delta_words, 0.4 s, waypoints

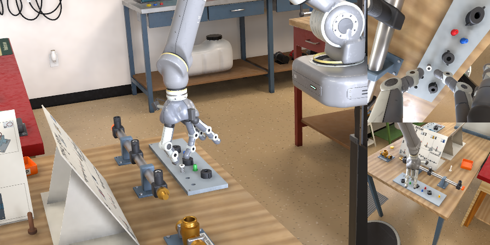R -55 667 1687, -1 100 0, 72 0 70, 23, tips 0 -24 176, 30 124 157, 0 22 178, -30 125 157. Base. Camera 735, -2 32 95, 100 7 0

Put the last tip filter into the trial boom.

R down 24 tipaway 0 close 1t500500500i500500500m500500500r500500500 B500500500
